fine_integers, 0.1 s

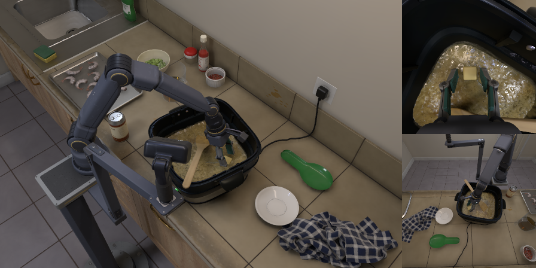R 460 -322 106, 10 -29 -95, -94 -34 0, 47. Camera -108 -825 1156, 42 47 -77, 74 -67 -1
45998,-32179,10606,24055,-16838,3798,4712

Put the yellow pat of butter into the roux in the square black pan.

45997,-32184,10619,24072,-16848,3791,4715
